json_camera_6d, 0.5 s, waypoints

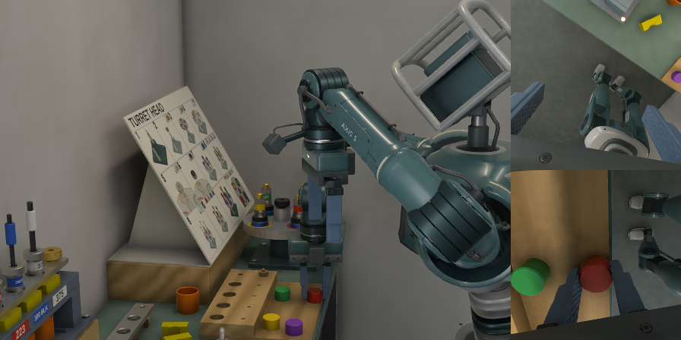R 126 260 1766, 0 97 23, 100 0 0, 33. L 106 81 1287, 2 97 23, -16 -22 96, 110. Base. Camera 1670, -1 -97 -23
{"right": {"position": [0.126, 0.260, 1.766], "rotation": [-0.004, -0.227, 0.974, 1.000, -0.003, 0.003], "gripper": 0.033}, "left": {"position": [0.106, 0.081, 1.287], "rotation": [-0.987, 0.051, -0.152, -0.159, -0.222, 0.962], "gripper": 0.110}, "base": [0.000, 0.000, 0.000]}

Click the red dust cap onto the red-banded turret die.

{"right": {"position": [0.113, 0.102, 1.857], "rotation": [-0.004, -0.227, 0.974, 1.000, -0.004, 0.003], "gripper": 0.024}, "left": {"position": [0.106, 0.081, 1.287], "rotation": [-0.987, 0.051, -0.152, -0.159, -0.222, 0.962], "gripper": 0.110}, "base": [0.000, 0.000, 0.000]}
